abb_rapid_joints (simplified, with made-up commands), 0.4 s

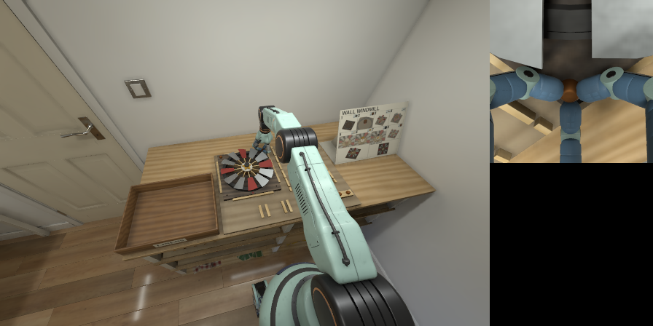R joints 4 70 39 0 66 -19, 690 -52 865, 0 0 -100, 96 26 0, 12, tips 0 -16 132, 12 6 132, -12 6 132. Torso joints 314. Base. Head -12 50. Camera 42 194 1562, 63 -13 -77, -21 -98 0
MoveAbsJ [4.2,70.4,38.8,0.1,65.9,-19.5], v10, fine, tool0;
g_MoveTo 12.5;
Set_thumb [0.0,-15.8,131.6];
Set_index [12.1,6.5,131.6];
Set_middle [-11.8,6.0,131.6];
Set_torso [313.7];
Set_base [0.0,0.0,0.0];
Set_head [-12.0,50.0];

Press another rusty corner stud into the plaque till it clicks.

MoveAbsJ [4.2,73.1,35.9,0.1,66.3,-19.5], v30, fine, tool0;
g_MoveTo 0.0;
Set_thumb [0.0,-11.1,129.7];
Set_index [7.1,4.5,128.6];
Set_middle [-5.8,3.0,128.6];
Set_torso [312.8];
Set_base [-0.1,-0.1,0.0];
